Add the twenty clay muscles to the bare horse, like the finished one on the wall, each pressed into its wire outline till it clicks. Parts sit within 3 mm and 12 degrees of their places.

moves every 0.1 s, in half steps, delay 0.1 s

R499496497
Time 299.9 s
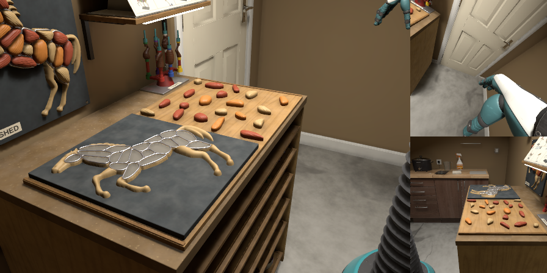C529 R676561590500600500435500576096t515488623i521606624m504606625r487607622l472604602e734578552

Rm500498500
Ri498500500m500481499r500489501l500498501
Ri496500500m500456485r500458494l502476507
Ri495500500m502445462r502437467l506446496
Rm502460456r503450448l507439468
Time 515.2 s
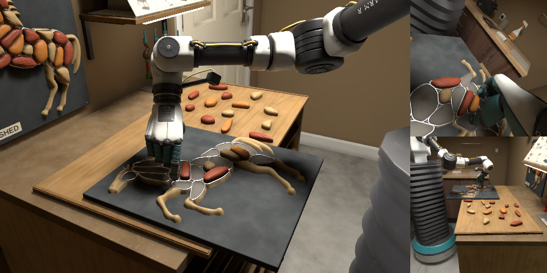C529 R479601407500600500499500400035t515512624i515581625m506544574r490541566l478539560e554541424

hold
R501498498
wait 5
R501498496
hold
hold
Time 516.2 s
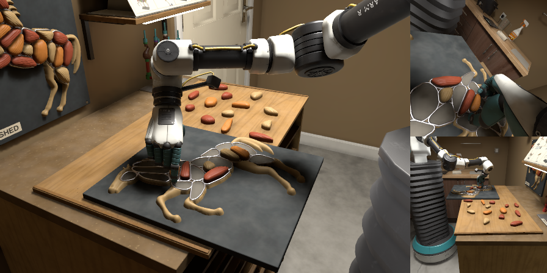C529 R479603407500600500499500400035t515513625i515581625m506544574r490541566l478539560e553542423

R501496498
hold
Rt500505500i500495500
hold
Ri500495500
Rt500504500i500495500
Rt500504500
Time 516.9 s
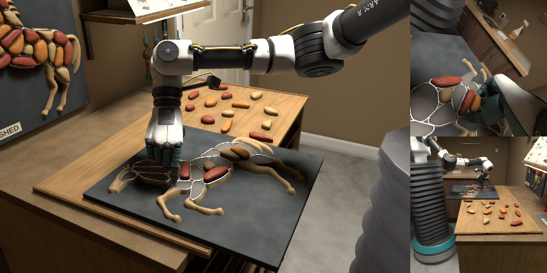C529 R479603407500600500499500400028t515517625i515576626m506544574r490541566l478539560e553542423

Rt500503499i500496499r500500499l501500499
Rt501506499i501493499m500500497r500500497l501500497
hold
R501496498t501508499i501492499m500500497r500500497l501500497
R501492498m500500497r500500497l500500498
R501488498m500500497l500500498
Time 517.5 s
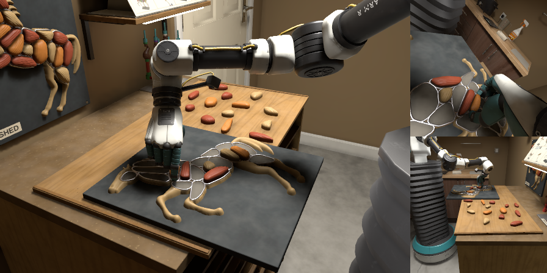C529 R479603407500600500499500400026t515518624i515574625m506544571r490540563l479539557e553542423

R501482498m500500497r500500497l500500498
R503472499
R503458499t500505499i500494499m500500497r500501498l500501498
R503458499t499497501i499505501m500500506r500500504l500500503
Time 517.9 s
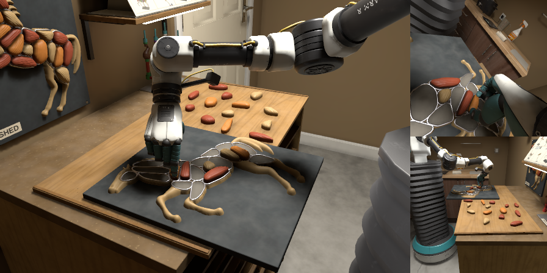C529 R479600407500600500499500400016t516524623i516567624m507544567r490540560l479539554e553540424

R501472496
Rr500500503
R501496498t500498500r500500502l500500502
Rm500500502r500500502l500500502
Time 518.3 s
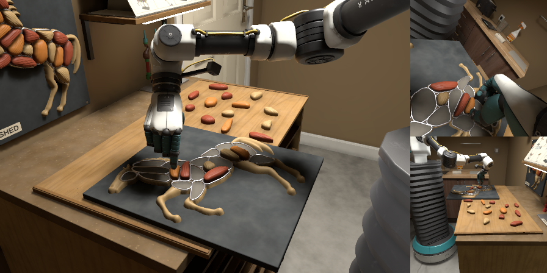C529 R479595407500600500499500400021t515522624i515572625m507544573r490540563l479539557e554537427

R501496498 B499500500
Rr500500502 B493501500
Rl501500501 B483502501
B470504502
B458505502
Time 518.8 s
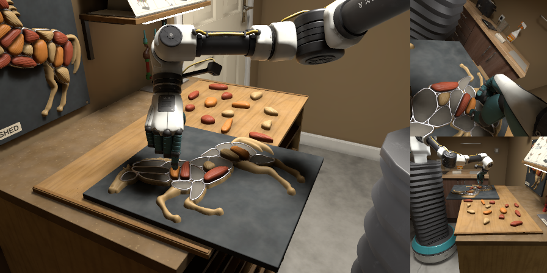C529 R480595407501600500499500400022t515521624i515573625m507544574r490540566l479539559e557536427

B448507502
B441508503
B435509504
B432509504
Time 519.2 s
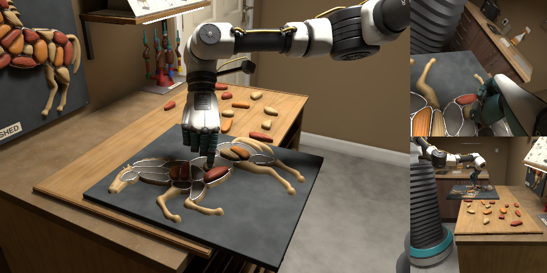C529 R501595408500600500500500400022t515521624i515573625m507544575r490540566l479539560e576536429

B431509503
B433508503
B436508503
B441507503
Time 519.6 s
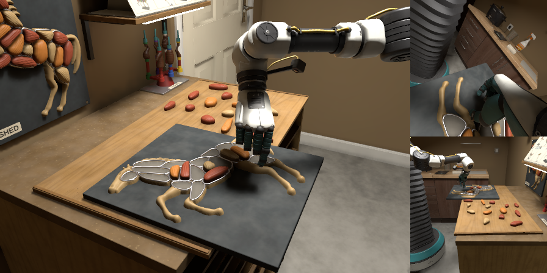C529 R528595408500600500501500400022t515521624i515573625m507544575r490540566l479539560e602537430

B450507502
B460505502
B471504502
B482502501
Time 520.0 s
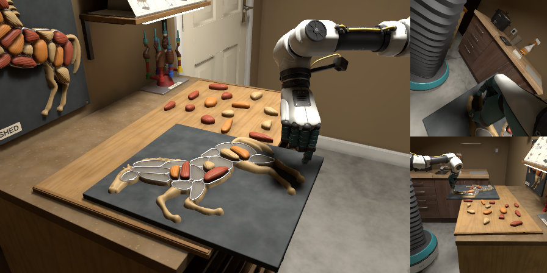C529 R550594409500600500501500400022t515521624i515573625m507544575r490540566l479539560e623537431

hold
R495500496
hold
hold
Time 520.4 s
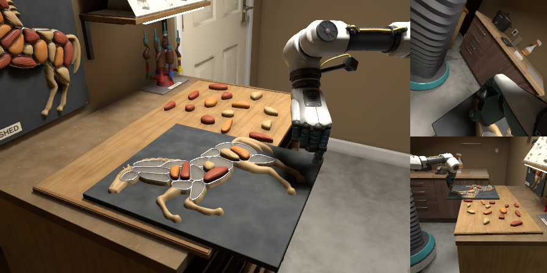C529 R553595410500600500502500400022t515521624i515573625m507544575r490540566l479539560e627537431

hold
hold
hold
hold
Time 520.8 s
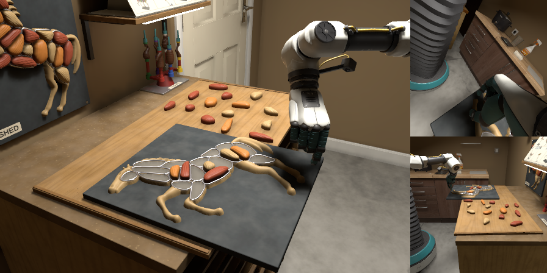C529 R553595409500600500502500400022t515521624i515573625m507544575r490540566l479539560e628537432

hold
R495498492500510500500t500496500i500504500
R489496483497522501500t500484500i500516500
R481496471496538500500t500473500i500526500
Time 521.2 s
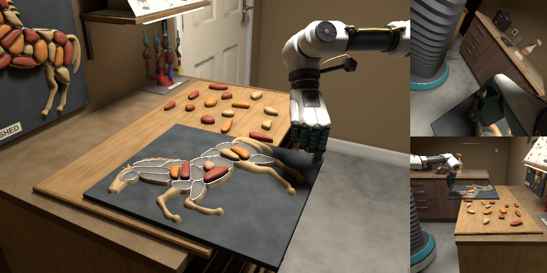C529 R553595409500600500500500400023t515520624i515573626m507544575r490540566l479539560e628537432

R473496464493550502500t500473499i500527498
R468498460493560502500t500482498
R466496461494564504500
R466496461494568504500
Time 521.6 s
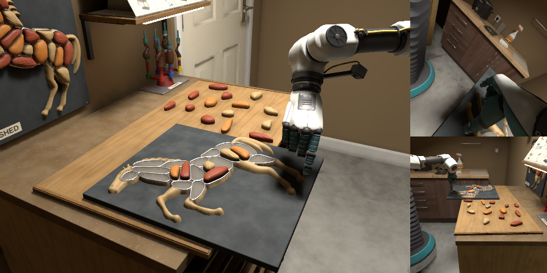C529 R548595403499600497471497404068t515491624i515604624m507544575r490540566l479539560e631536433

R469496464494566504500
R472498468494568504500
R475496471495568507500
R479496472495568507500
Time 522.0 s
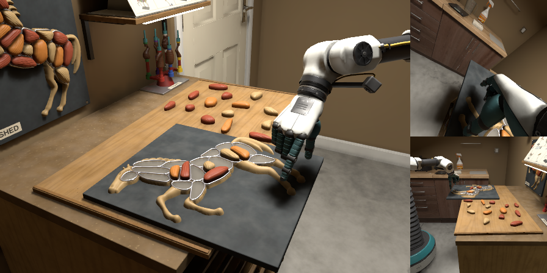C529 R542595397495600494433493426071t515488623i515605624m507544575r490540566l479539560e636538433

R480496473495566509500
R483498476497566507500
R487498478499568508500
R491498479500568506500
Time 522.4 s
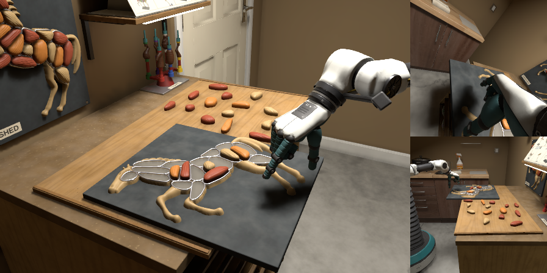C529 R538594392488599495409487462071t515488623i515605624m507544575r490540566l479539560e642551425

R493498478499568508500
R497498480502566507500
R499500480502562507500
R502502484502554505500
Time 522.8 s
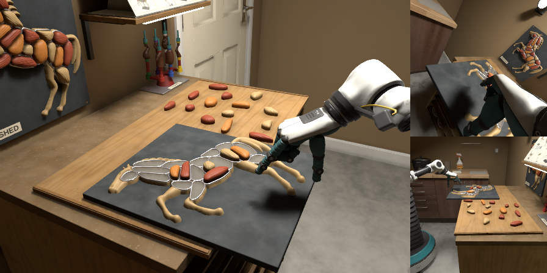C529 R536594389482598500402482504071t515488623i515605624m507544575r490540566l479539560e646567404

R504508489502546505500
R507518498504540506500
R509526505504536506500
R508526507504528506500
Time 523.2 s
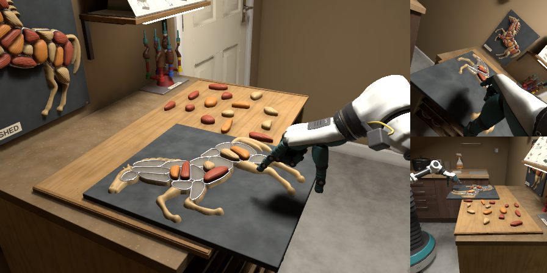C529 R536596387479598507409478535071t515488623i515605624m507544575r490540566l479539560e646574385

R507518505504518506500
hold
R502502501502504501500
hold
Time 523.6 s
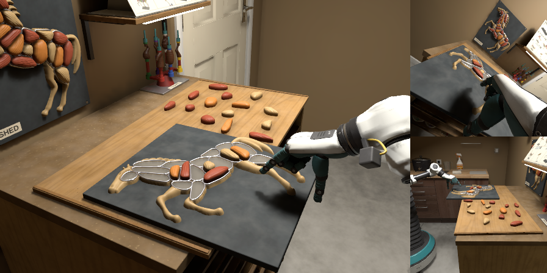C529 R538600389477597512415474546071t515488623i515605624m507544575r490540566l479539560e648576380

hold
hold
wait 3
R501510498
R500524500
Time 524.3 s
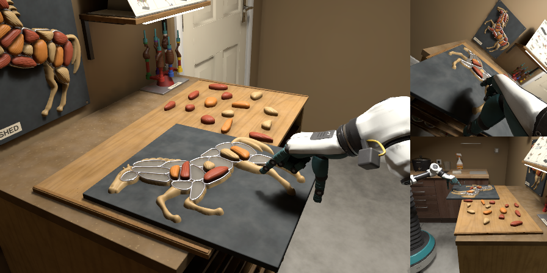C529 R537600389477597513416474547071t515488623i515605624m507544575r490540566l479539560e647576379

R499534502
R497534503
R492524505
R486512508
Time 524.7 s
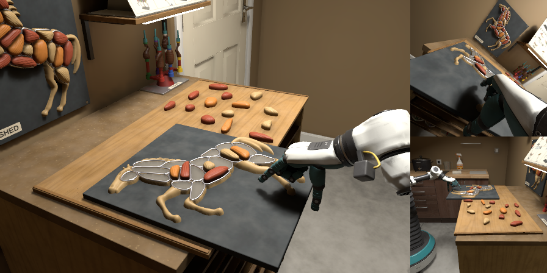C529 R537607390477597513416474547071t515488623i515605624m507544575r490540566l479539560e648576379

R484502509
R484498507
R484498507
R482496508500500500500
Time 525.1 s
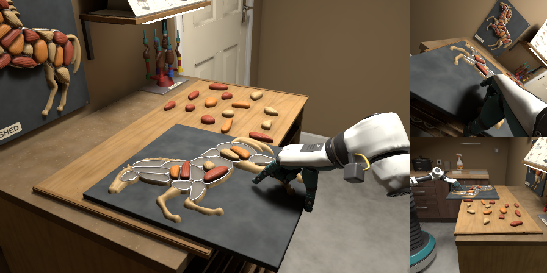C529 R534608391477597513416474547072t515487622i515605624m507544575r490540566l479539560e646575380

R479496511
R473496513
R466496517t500508503
R459496518t500511504
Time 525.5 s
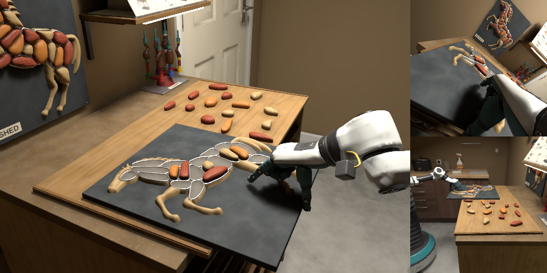C529 R532608393478597512415475547080t516479620i515605624m507544575r490540566l479539560e643575382

R455496521t499516506
R455496521t499523509
R453496522t499529511
R453496522t499533512
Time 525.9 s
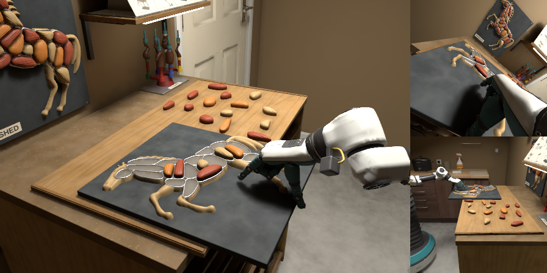C529 R526608396478597512415475547089t516470615i515605624m507544575r490540566l479539560e637574383

R456496524t498536512
R462496522t497535510
R463496522t496533508
R462498522t495532508
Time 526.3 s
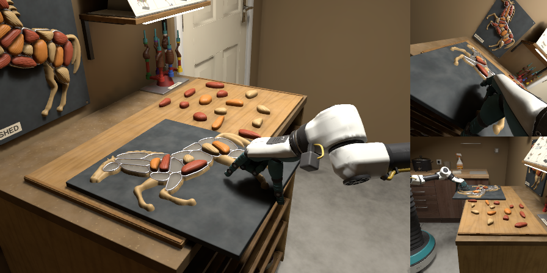C529 R519608399478597512416475548078t518481620i515605624m507544575r490540566l479539560e631572384

R464498520t494532507
R469498520
R476498517t494530506
R482498512
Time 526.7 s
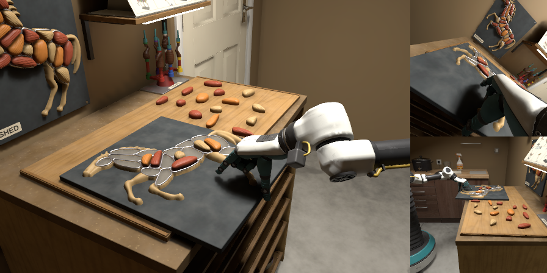C529 R515608401478597512416475548072t518488623i515605624m507544575r490540566l479539560e626570384

R487498510t493527504
Rt493525504
Rt494522503
Rt494519502
hold
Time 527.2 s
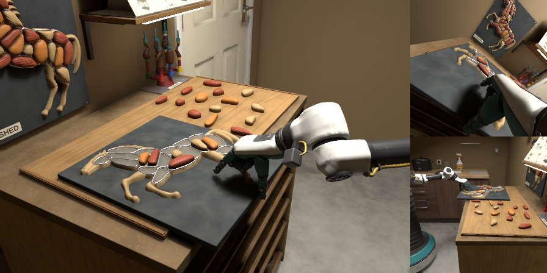C529 R514608401478597512416475548068t516492624i515605624m507544575r490540566l479539560e625570384

Rt493518502
Rt494518503
R499496504t494518503
R509496499
R517496494506500507500t493518503
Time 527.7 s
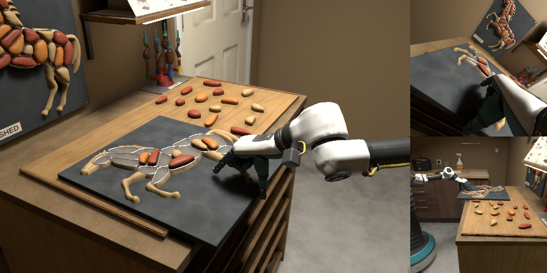C529 R514608402478597512416475548070t515490624i515605624m507544575r490540566l479539560e625570384

R522492493512504518500t493515502
R522488493518508531500t493510501
R522486493524510537500t495506501
R517488494525508540500t496503500
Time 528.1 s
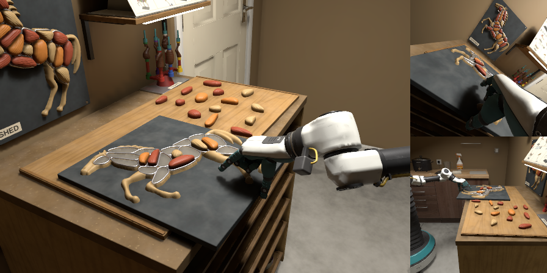C529 R517607401469593518420464549061t513499626i515605624m507544575r490540566l479539560e631572383

R511490494526506538500t499500500
R505492493520504531500t500498500
R499496497514502520500t501497499
R493496502t503496499
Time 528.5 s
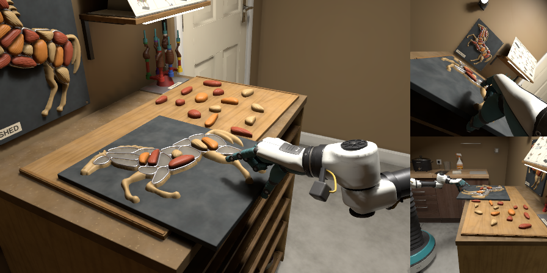C529 R518605401450580534434440545063t510497625i515605624m507544575r490540566l479539560e638574382

R490496505503498503500t504496499
R490490503t504496499
R495488502t504498500
R496484500
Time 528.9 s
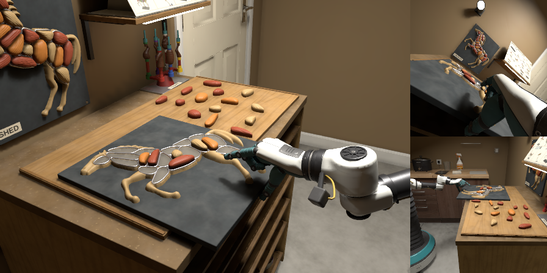C529 R517604402447577536436436543070t512489623i515605624m507544575r490540566l479539560e637574383

R496482500t503501501
R496482499t503503501
R497484501t503505502
R495488502t502507503
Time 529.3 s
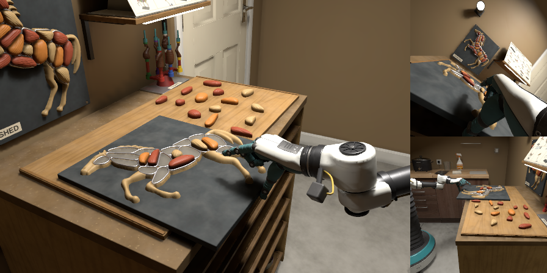C529 R516602402447577536436436543076t515483621i515605624m507544575r490540566l479539560e636573383

R492494505t501508503
R487494506t501509503
R484496507t501512504
R484496507t501515505
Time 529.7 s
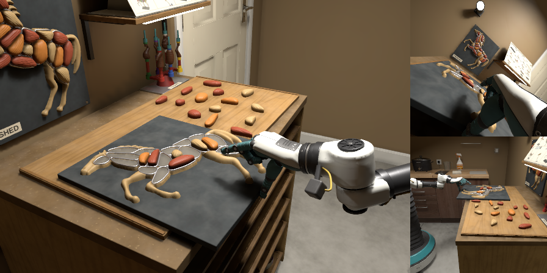C529 R515601402447577536436436543079t516480620i515605624m507544575r490540566l479539560e635573383

R487496506t501518506
Rt501522507
Rt501524508
Rt502526508
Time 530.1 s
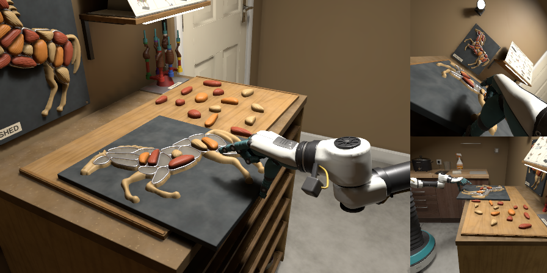C529 R514601403448578535435437543082t515477619i515605624m507544575r490540566l479539560e634573383

Rt502528508
R500496500t502531509
R508498495501502503500t502533509
R517498489502502501500t502533508
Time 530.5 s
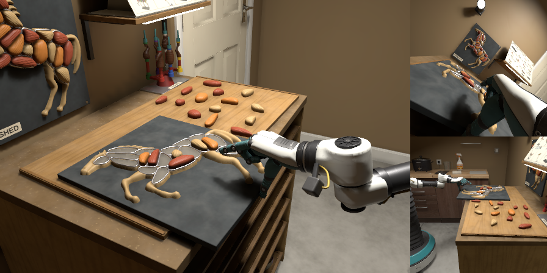C529 R515601402448578535435437543079t515481620i515605624m507544575r490540566l479539560e634573383

R520496486500500500500t501531507
R525490486499498497500
R525484486497496497500
R525470490494486489500t500515502
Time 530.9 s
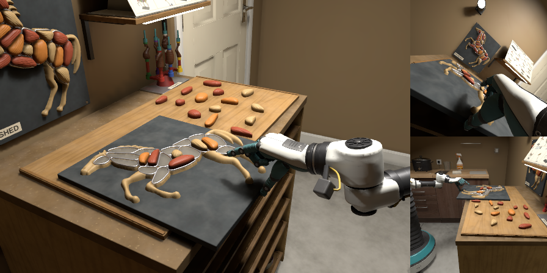C529 R519601400449579534434439544059t517500626i515605624m507544575r490540566l479539560e639574383

R524456494489476479500t499507501
R522446498487466473500t499489498
R521444495487462472500t499480496
R523456496489458472500t499480496
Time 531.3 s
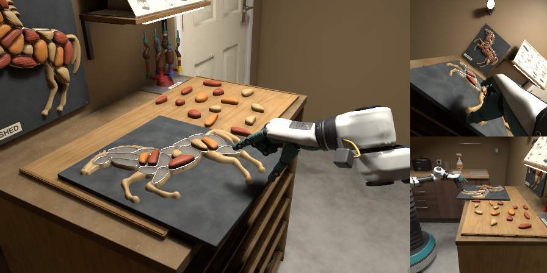C529 R524594399456587520421451536055t516505627i515605624m507544575r490540566l479539560e643573388

R522474498492452476500
R523492502496446477500t500494498
R526496504498442478500
R526496504500438478500
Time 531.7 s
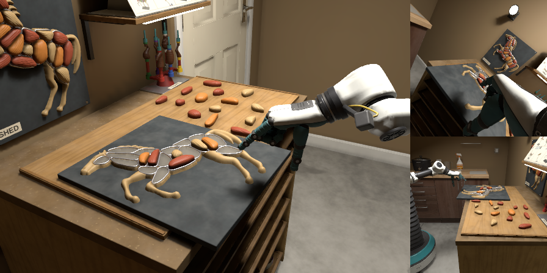C529 R528590399467594504406466510071t515489623i515605624m507544575r490540566l479539560e645565407

R528496505500436477500
R526496504502434477500
R526496504504434478500
R525496503508436479500
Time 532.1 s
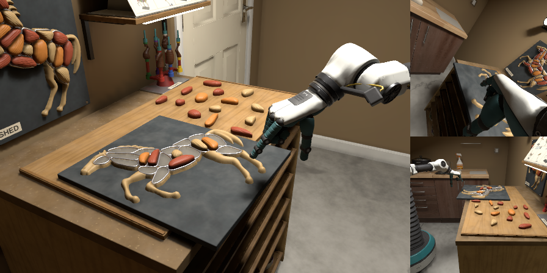C529 R534590400481598495407480469071t515488623i515605624m507544575r490540566l479539560e644546429

R525498503510438480500
R525496501512436481500
R528496500513434484500
R532498495512434485500
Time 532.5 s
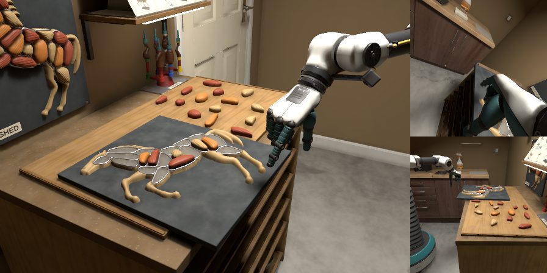C529 R539590401496600497426495433071t515488623i515605624m507544575r490540566l479539560e637533436

R538502491510434491500
R541506488509434493500
R544506487508434497500
R544506485510434497500
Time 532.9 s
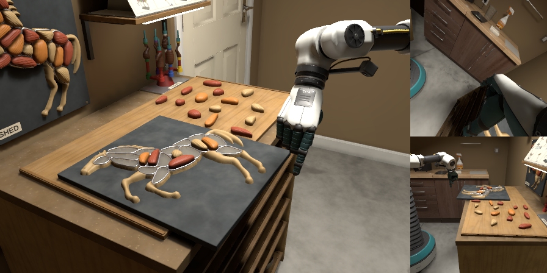C529 R547591400501600504461504408071t515488623i515605624m507544575r490540566l479539560e632535434

R544506487510436497500
R544506487510436497500
R544506487509436499500
R544506487508436501500
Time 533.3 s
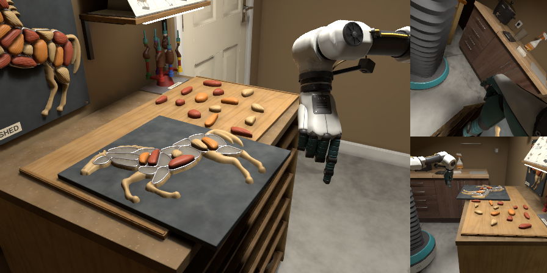C529 R555593398500600510502510400071t515488623i515605624m507544575r490540566l479539560e629540430

R543506489508438501500
R546508488508444501500
R551510490509448504500
R557512490509456504500
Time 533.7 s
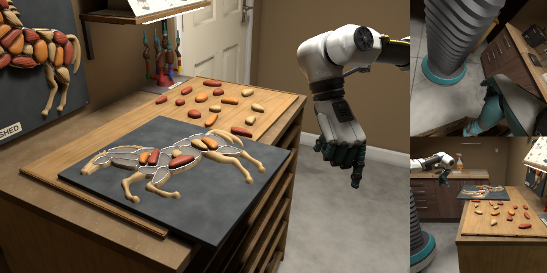C529 R563594396494599514540515410071t515488623i515605624m507544575r490540566l479539560e629545426

R559512491507460503500
R550510493506470502500
R536506495504478501500
R520502497502488501500
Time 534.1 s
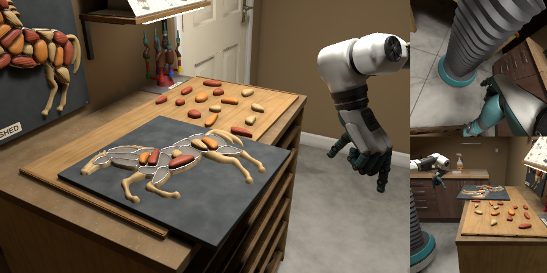C529 R573597395487598516561520423071t515488623i515605624m507544575r490540566l479539560e635546427

R508500497
hold
hold
hold
